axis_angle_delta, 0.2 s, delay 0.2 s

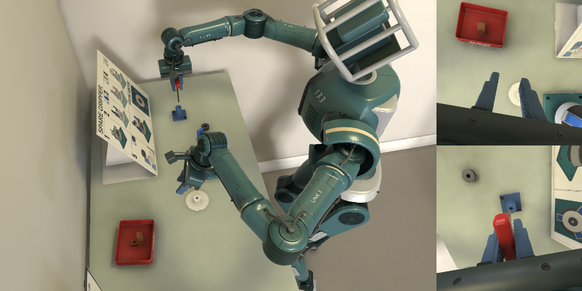R 604 -137 1025, 1 -1 -100, 90 43 1, 15. L 478 301 1056, 45 7 -89, 17 -99 0, 32. Base. Camera 249 908 2006, 12 -63 -77, -98 -18 -1

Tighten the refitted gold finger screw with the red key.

right position: -5.9 6.0 5.1; rotation: 0.00 0.01 1.00 36.5; gripper: 0.0
left position: 0.0 0.0 0.0
base: 0.0 0.0 0.0
